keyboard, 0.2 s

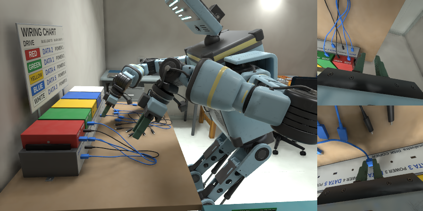R -272 427 1024, -49 87 -6, 10 -1 -100, 16. L -51 285 555, -49 87 -6, 10 -1 -99, 28. Base. Camera 1288, 2 34 94, 100 -5 0

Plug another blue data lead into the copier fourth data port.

R> a5 s1 x16
